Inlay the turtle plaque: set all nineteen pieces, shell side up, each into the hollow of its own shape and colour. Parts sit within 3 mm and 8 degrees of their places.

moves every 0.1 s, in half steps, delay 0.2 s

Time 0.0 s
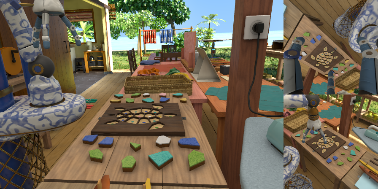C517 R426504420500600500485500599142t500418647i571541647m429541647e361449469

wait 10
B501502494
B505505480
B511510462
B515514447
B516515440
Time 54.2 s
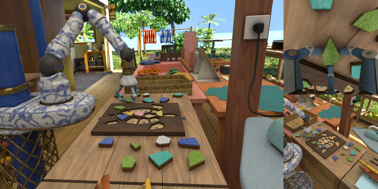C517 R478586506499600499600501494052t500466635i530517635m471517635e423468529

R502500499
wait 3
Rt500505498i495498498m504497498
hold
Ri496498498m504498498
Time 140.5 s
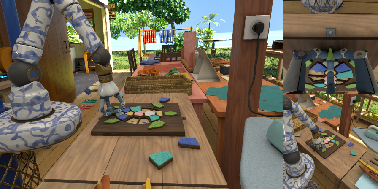C517 R462582453510600500556495582015t500483632i513508632m488507632e409454464

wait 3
Rt500503498i495496496m504498498
Rt500501499i498498498m501499499
Rt500499500i501500500m499500500
Rt500499500i501501500m499501500
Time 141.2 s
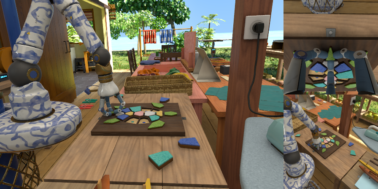C517 R462582453510600500556495582015t500483632i513508632m488507632e409454464

Rt500498500i502501500m499501500
Rt500497500i502501500m498502500
Rt500495500i505503500m495503500
Rt500490500i509505500m490506500
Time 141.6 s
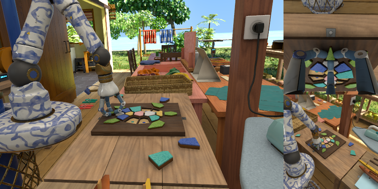C517 R462582453510600500556495582018t500481632i515508632m486508632e409454464

Rt500490501i510506500m489506500
Rm490506500
Rt500497500
R500496500m498501500
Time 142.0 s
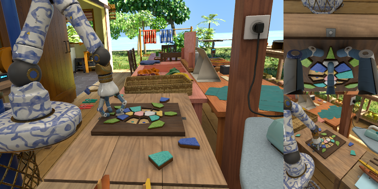C517 R462582453510600500556495582039t500471633i524513632m477513632e409454464

R500490500
R501484504
R500478513
R500476537
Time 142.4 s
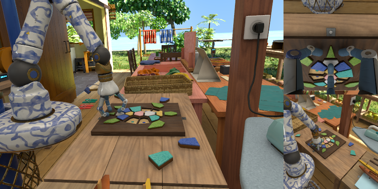C517 R462581453510600500556495582045t500469633i526515632m473515632e408454464

R500476567500502503500
R502484599501502504500e473512548
R503490620501502504500
R501496632501502504500
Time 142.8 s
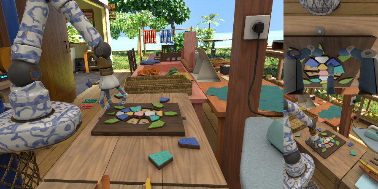C517 R462576464509600499557495582045t500469633i526515632m473515632e403453465

R502498636501502504500
R502500636502502506500e490538570
R503500638502504506500e490544570
R503504638502504506500e496548565
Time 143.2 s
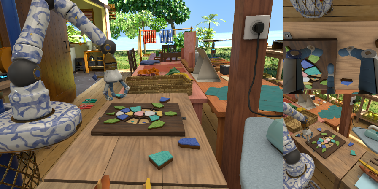C517 R462575491506600499559498581045t500469633i526515632m473515632e398458479

R502508633e502550559
R502512616504502505500e507548552
R502516599
R502520563
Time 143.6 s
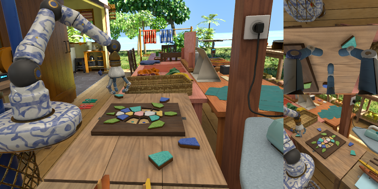C517 R461576519502600498561500580045t500469633i526515632m473515632e396469493

R503520530503500500500
R503514510
R501510504
hold
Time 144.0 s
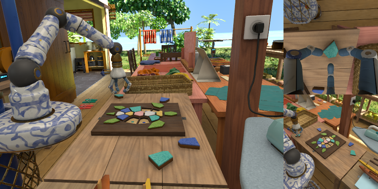C517 R461580531500600499561501579045t500469633i526515632m473515632e398476500

hold
hold
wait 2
R502510499
R503520500
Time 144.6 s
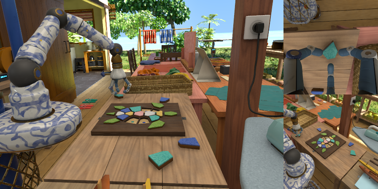C517 R461581531500600499561500579045t500469633i526515632m473515632e398477501

R503526500
R500522500
R499512498
hold
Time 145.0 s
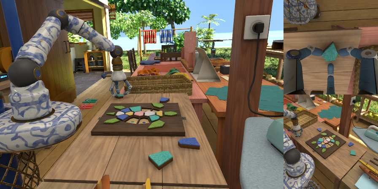C517 R462584531500600499561500579045t500469633i526515632m473515632e399478502

R500500500
hold
Rt500501500i498499500m502499500
Rt500503500i496498500m504498500
Ri496498500
Rt500506500i496498500m504498500
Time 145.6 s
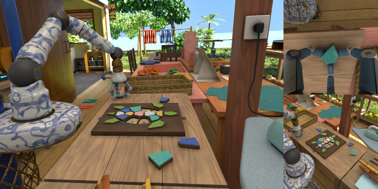C517 R461587531500600500561500579045t500470633i526515632m474515632e400479502

Rt500501500i499499500m501500500
Rt500503498i497498498m503498498
Rt500504497i494496496m506496496
Rm506496497
hold
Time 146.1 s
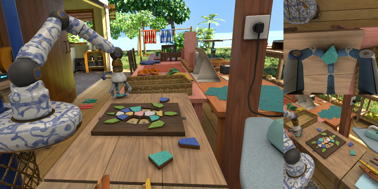C517 R461586531500600500561500579039t500472633i523514633m476514633e400479502

Ri495497498
hold
hold
R500488500
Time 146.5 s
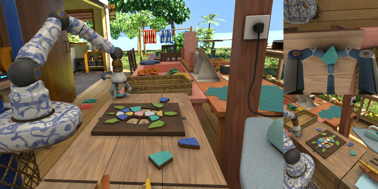C517 R461587531500600500561500579037t500473632i523513632m477514632e400479502

R499476498
R502464493500502500500
R509454486500506500500e492484489
R524454465499516498500
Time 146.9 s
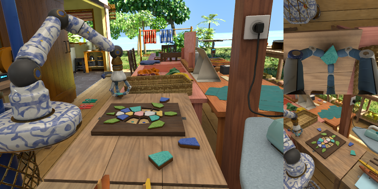C517 R461583531500600500561500579037t500473632i523513632m477514632e399478502

R537458442499524498500
R552472419498534497500
R562486403499540496500
R566494395499544496500e536500488
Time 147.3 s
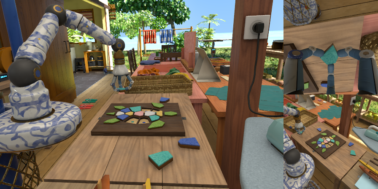C517 R466575524501600499569500572037t500473632i523513632m477514632e399474498

R567498392499544496500
R566500395498544494500
R566500395498544494500
R565500396501544494500
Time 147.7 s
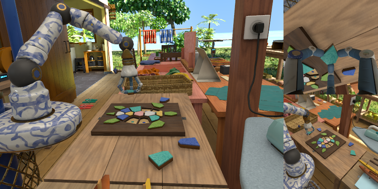C517 R480573503504600498588498548037t500473632i523513632m477514632e407473495

R566500395501542494500e556518485
R566502395501542494500e559524486
R564506402501542494500e561526482
R557510412501538494500e557524480
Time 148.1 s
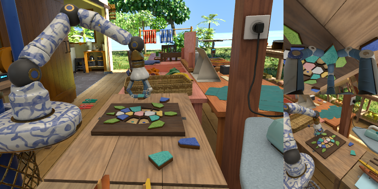C517 R497573479507600497599494514037t500473632i523513632m477514632e418475491

R546514428501530494500e547524482
R528516454499518496500
R513516478500510497500
R504512492
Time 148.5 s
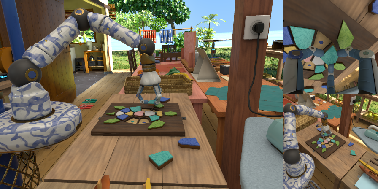C517 R509576462509600496599491488037t500473632i523513632m477514632e431481487

R502508499499500498500
R500504500
hold
hold
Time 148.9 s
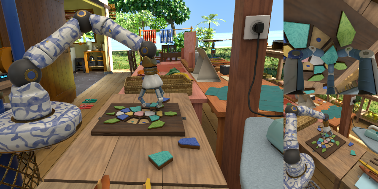C517 R510578460510599495598490486037t500473632i523513632m477514632e433483487

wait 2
R500508500
R500516500
R500518500
R500516500
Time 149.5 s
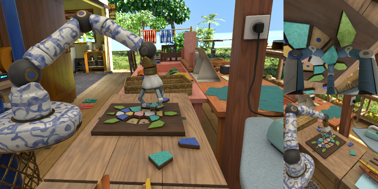C517 R510579460510599495598489486037t500473632i523513632m477514632e434483487

R500512500
hold
hold
Rm504496497
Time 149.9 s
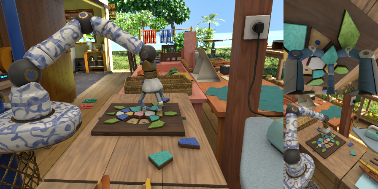C517 R510583460510599495598490486037t500473632i523513632m477514632e435484487

hold
hold
Rt500502499i498499499m503498499
Rt500501500i501500500m501500500
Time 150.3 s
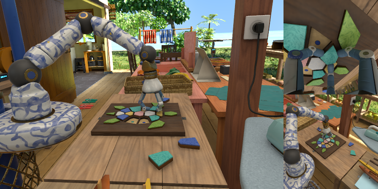C517 R510583460510599495598489486038t500473632i523513632m477513632e435484487

Rt500499500m499501500
Rt500498500i501501500
Rt500497500i502501500m498501500
Rt500497500i503502500m497501500
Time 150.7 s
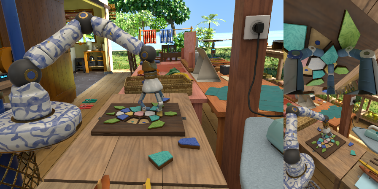C517 R510583460510599495598489486040t500472633i524514632m476514632e435484487

Rm498501500
hold
R500498500
R500494500
R500486503
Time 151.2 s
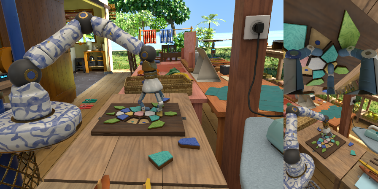C517 R510583460510599495598489486046t500468633i526515632m474515632e435484487

R500478507m499500500
R508476524500496503500
R519476548501492504500
R530480577502488506500e508524517
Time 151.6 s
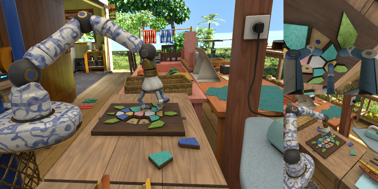C517 R510580461510599495598489486046t500468633i527516632m473515632e434483487

R538488601503486508500e514538519
R542496616503484508500m500501501e524548515
R544504622503482508500e533556508
R541510612505482506500e538560501
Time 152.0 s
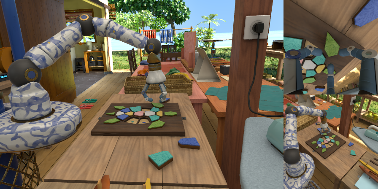C517 R515576476506600496600494494047t500468633i527516632m473515632e435488490

R536516595505484506500
R527518570504490505500
R516518541504494502500
R506516518
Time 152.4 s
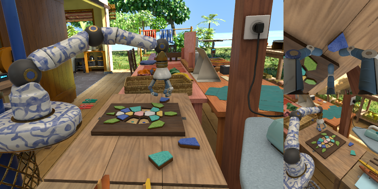C517 R522577497501600498600499505047t500468633i527516632m473516633e443500491

R502512506
R500506500
hold
hold
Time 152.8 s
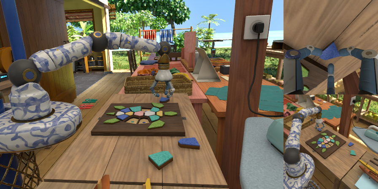C517 R524581505499600499600501509047t500468633i527516632m473516633e446506490

hold
R502500499
hold
R500500500
hold
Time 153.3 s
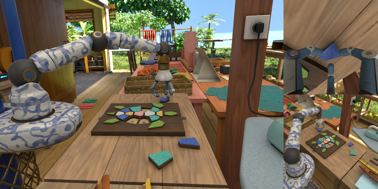C517 R524582505500600500600500508047t500468633i527516632m473516633e446505490

hold
R502510499
R502520499
R502524499
R500522500499498498500
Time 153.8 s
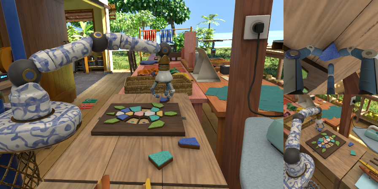C517 R525583505499600500600501508047t500468633i527516632m473516633e446506490

hold
R498504501500500500500
hold
hold
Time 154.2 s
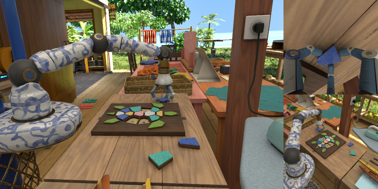C517 R525587505500600499600500509047t500468633i527516632m473516633e446508490

Rt500502500i498499501m502498500
Rt500504500i496498501m504497500
Rm504497500
Ri495497500m505497500
Rt500503499i498498498m502499498
Rt500505498i495497497m505497497
Rt500506497i494497496m506496496
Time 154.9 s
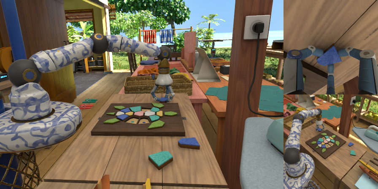C517 R525587505500600499600500509041t500471633i524514633m475514633e446508490

hold
hold
R500488500
R499476498
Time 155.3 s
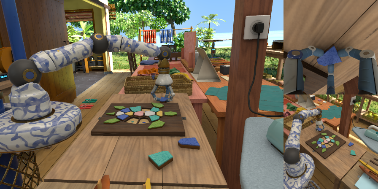C517 R525587505500600499600500509040t500472633i523514632m476514633e446508490

R497460492
R489452486498498501500
R478450467496492501500
R461456444494488502500e460444510
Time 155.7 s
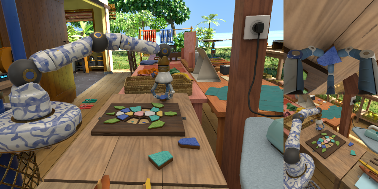C517 R524582505500600499600500509040t500472633i523514632m476514633e446505490

R444468422494486502500e451436512
R435484406492482503500
R431498402491480504500
R431506402489482506500
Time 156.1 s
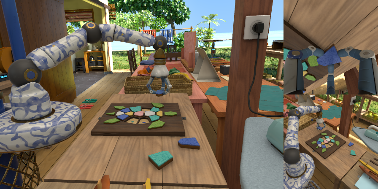C517 R517573493500600496599501516040t500472633i523514632m476514633e438493491

R440512413491484504500e471464494
R450516430492486503500e480478497
R468516454492490503500
R484516475
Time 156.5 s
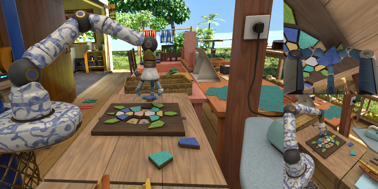C517 R504574473499600491596504529040t500472633i523514632m476514633e430482489

R494514489
R499510498
R500504500
hold
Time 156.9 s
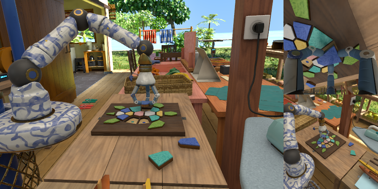C517 R500577467498599488594506533040t500472633i523514632m476514633e429481489

Ri496497498
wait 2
R500508500498502501500
R499516498496504501500
R500520500
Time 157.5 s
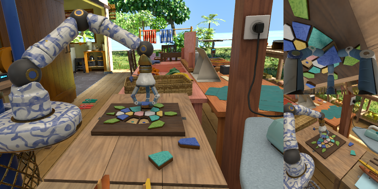C517 R500578467498599487594506533040t500472633i524514632m476514633e429481489

R500516500
R500510500
R500506500
hold
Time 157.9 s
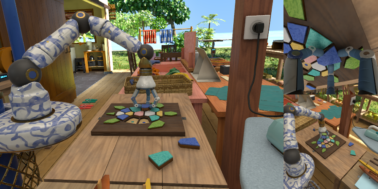C517 R500582466497599485595507531040t500472633i524514632m476514633e430483491

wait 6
Ri496497499m504496498
Rt500502499i499499499m502498499
Rt500499500i501500500m499500500
Ri501501500m499501500
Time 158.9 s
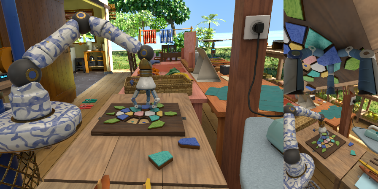C517 R500582466497599486595507531040t500472632i524514632m476514633e430484491

Rt500498500i501501500m498501500
Rt500497500i502501500m498501500
Rt500496502i503501501m497502502
Rt500496502m496502502
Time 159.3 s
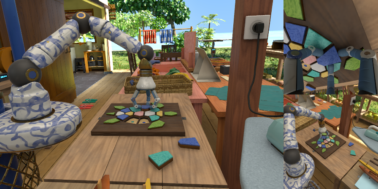C517 R500582466497599486595507531043t500470632i525515633m475515632e430484491

Rm496502502
R499498498m496502502
R499492498t500497502
R501484494m497502502
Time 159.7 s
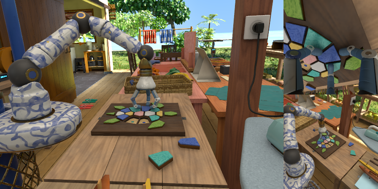C517 R500582466497599485595507531047t500468633i528516633m473516633e430484491

R504478489501498502500t500501500m500501500
R514476469501492502500i501501500m501499499
R527476442501486502500
R539482408504478502500m501499499e543494448
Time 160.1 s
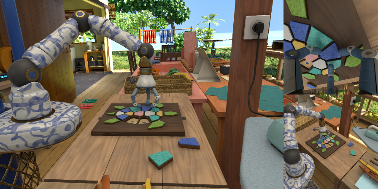C517 R500580466497599486595507532052t500465635i528516633m470518635e430482489

R549490386507470502500e557502432
R554496369507466502500e566508418
R558498367507466500500e564514409
R556498368507468500500e561520404
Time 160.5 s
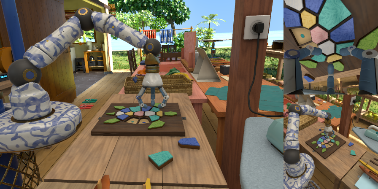C517 R508576448497599488588508546050t500467634i529517634m471517634e439481479

R556500368507466500500e560530397
R557502370507466500500e554538392
R554506372508468497500e549548386
R548512384508472497500e540556393
